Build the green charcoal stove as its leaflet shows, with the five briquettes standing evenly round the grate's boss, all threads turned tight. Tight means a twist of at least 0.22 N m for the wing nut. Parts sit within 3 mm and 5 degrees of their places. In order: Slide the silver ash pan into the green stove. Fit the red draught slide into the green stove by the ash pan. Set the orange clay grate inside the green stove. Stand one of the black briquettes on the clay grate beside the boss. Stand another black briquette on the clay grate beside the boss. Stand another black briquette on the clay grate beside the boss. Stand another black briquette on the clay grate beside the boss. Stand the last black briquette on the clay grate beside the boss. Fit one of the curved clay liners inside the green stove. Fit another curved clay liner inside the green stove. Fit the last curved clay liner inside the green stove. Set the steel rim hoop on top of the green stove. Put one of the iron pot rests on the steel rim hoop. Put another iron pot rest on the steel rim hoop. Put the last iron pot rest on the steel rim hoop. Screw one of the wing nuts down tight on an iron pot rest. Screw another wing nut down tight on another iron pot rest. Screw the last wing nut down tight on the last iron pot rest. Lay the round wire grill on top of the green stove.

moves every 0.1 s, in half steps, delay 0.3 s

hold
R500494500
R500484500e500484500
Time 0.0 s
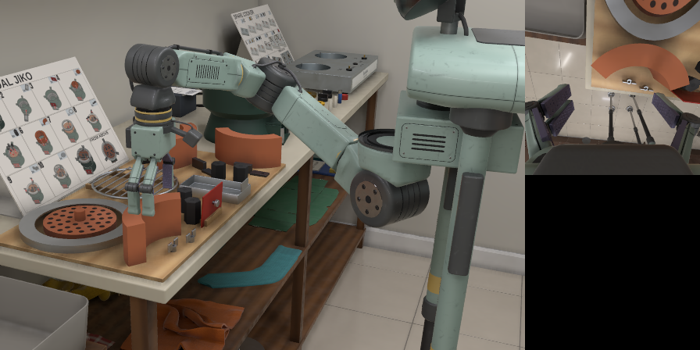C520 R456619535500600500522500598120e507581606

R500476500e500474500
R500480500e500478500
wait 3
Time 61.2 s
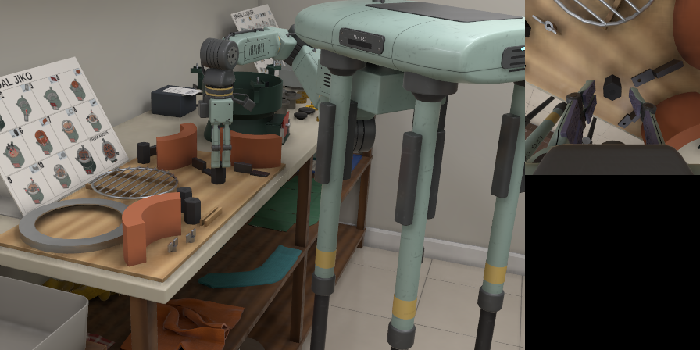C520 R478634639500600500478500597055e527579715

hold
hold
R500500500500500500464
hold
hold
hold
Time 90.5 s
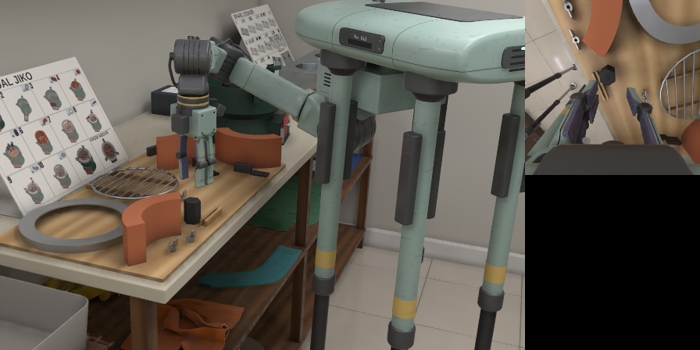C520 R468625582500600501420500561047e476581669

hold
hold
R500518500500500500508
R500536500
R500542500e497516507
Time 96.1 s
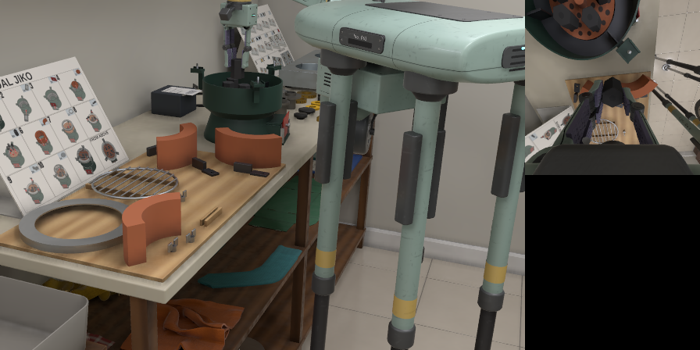C520 R488585708500600499581500442030e570562708

R517502617503582501500
R516502608502576499500
R513500597503568498500
R512500577504554499500
R507502553503538501500
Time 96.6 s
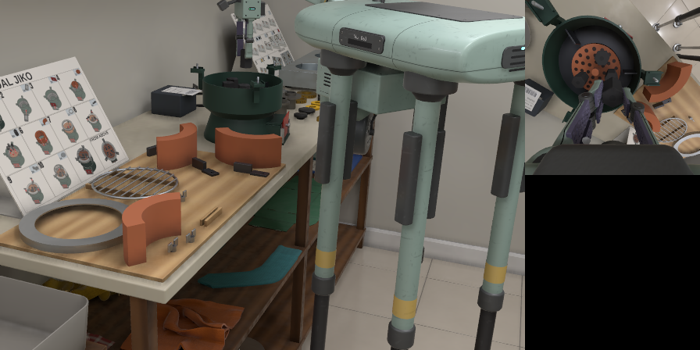C520 R493585742500600498511498401030e568560707

R504502531502520499500
R500502514502508499500
R499500503
hold
hold
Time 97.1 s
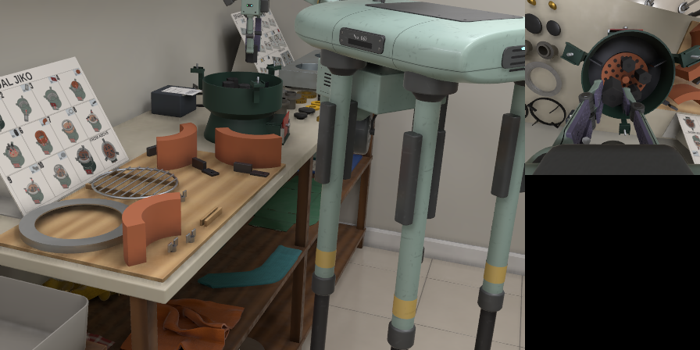C520 R495585754500600499480499402030e564560708

R500520500
R500542500
R500568500
R499580498
R500578500
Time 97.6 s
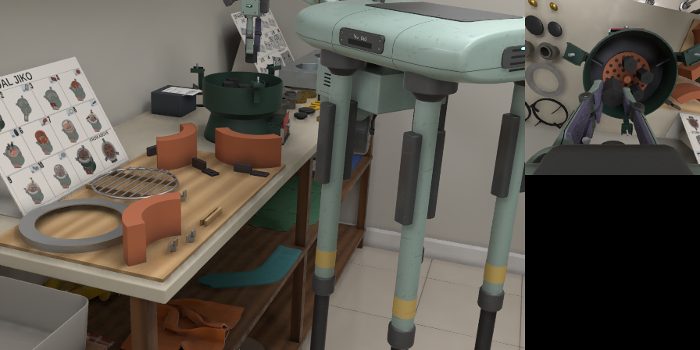C520 R495588754500600500480500402030e566562709

R500566500e520522508
R500548500
R500528500
R500514500
hold
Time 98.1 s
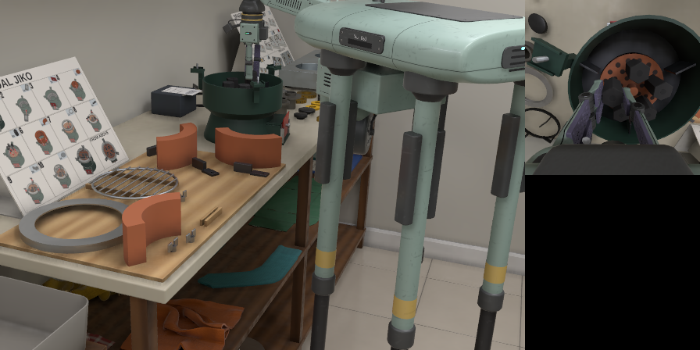C520 R495608754500600500480500402030e572569712

hold
R500500500500500500517
hold
hold
hold
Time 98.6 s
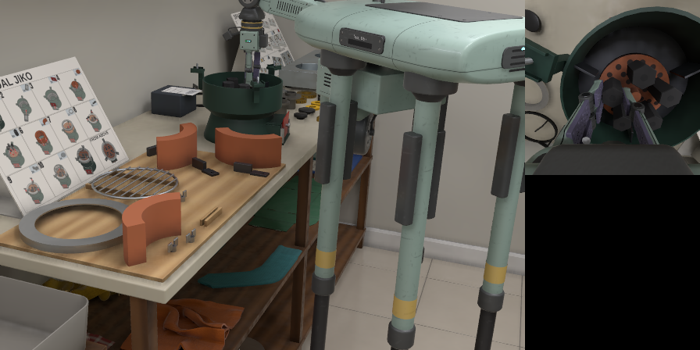C520 R495610754500600500480500402030e572570713

hold
hold
R500486500
R500462500
R489452481500490500500
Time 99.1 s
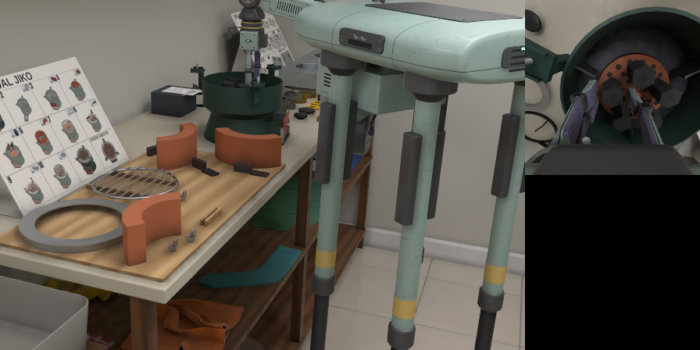C520 R495610754500600500480500402047e572570713

R472458444500470500500
R456472414500456500500e490482492
R448488400500450500500e487488495
R444496390500444500500e478494500
R446498394500446500500e472498505
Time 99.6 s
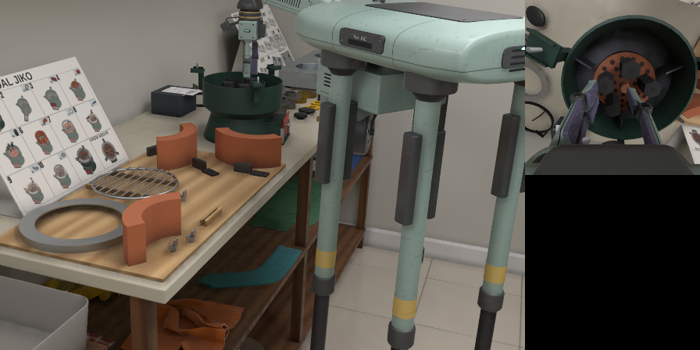C520 R491601746500600500494500400047e570566711

R446498389497444499500e463500506
R446498389497444499500e453500506
R445502392498444501500e448502506
R445510392498444501500e441504506
R446526394498446501500e437510507
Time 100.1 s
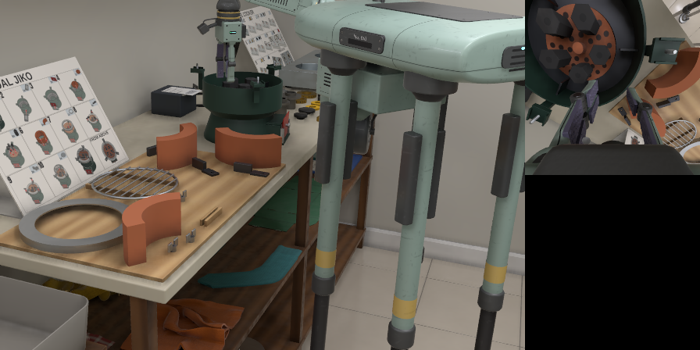C520 R476599717500600500544500410047e561565712

R449546401500450500500
R454556412500454500500
R457558416497456499500
R465548432498466501500
R477534453498476501500
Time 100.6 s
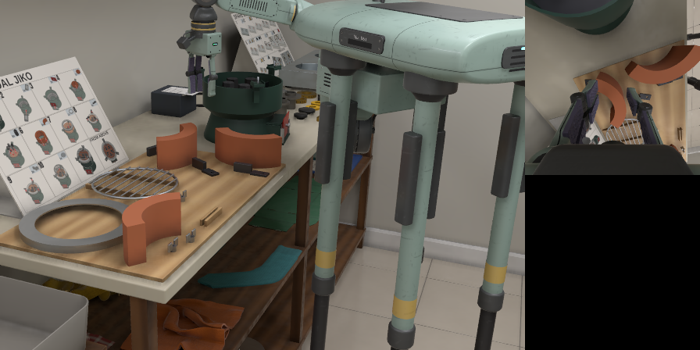C520 R461608686500600501585500447047e544568713

R486518473498486501500
R495506489
hold
hold
hold
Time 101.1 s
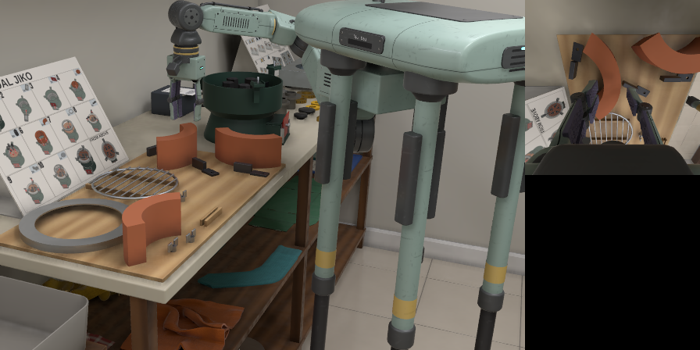C520 R455616675500600500594500465047e535572714

R498518501500500500513
R498536501e503510505
R498544501e502512506
R501540502500502500500e503514508
R500536500e500514507
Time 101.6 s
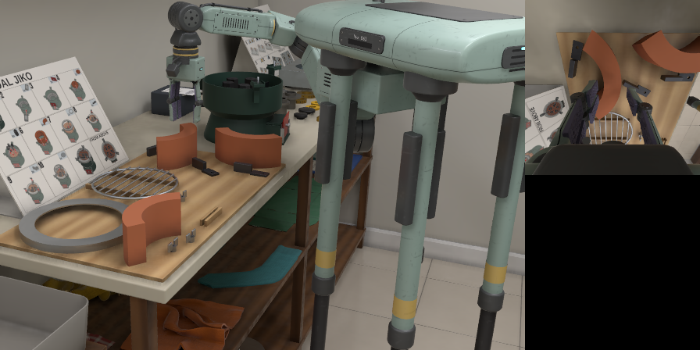C520 R455619675500600500594500465049e535573714

R500530500
R500518500
hold
hold
R500498500500500500467
